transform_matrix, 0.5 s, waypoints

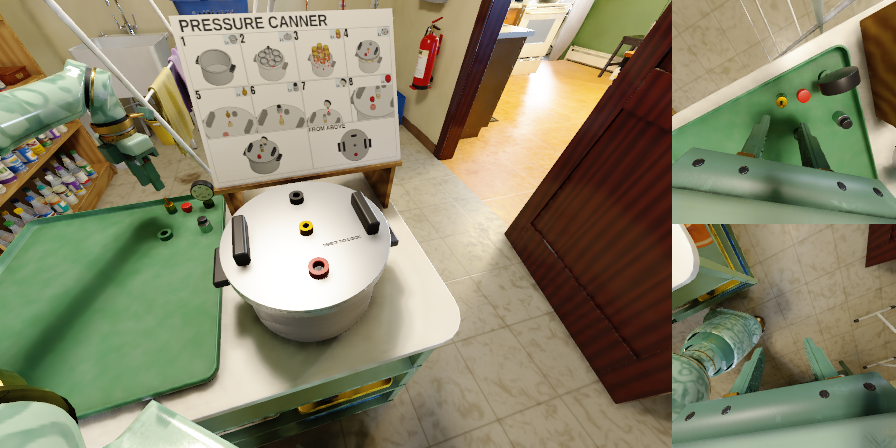R 369 -369 196, 1 0 -100, 43 -90 0, 54. L 491 620 111, -1 -2 -100, -6 -100 2, 39. Base. Head 21 46. Camera 185 28 475, 65 24 -72, 35 -94 0
right matrix: 0.901 0.435 0.005 0.369 0.435 -0.901 0.001 -0.369 0.005 0.001 -1.000 0.196; gripper: 0.054
left matrix: 0.998 -0.060 -0.008 0.491 -0.060 -0.998 -0.021 0.620 -0.007 0.022 -1.000 0.111; gripper: 0.039
base: 0.000 0.000 0.000
head: 0.358 0.799

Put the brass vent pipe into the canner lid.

right matrix: 0.901 0.434 0.004 0.369 0.434 -0.901 0.001 -0.369 0.004 0.001 -1.000 0.196
left matrix: 0.999 -0.040 0.008 0.502 -0.040 -0.999 -0.008 0.625 0.008 0.008 -1.000 0.031
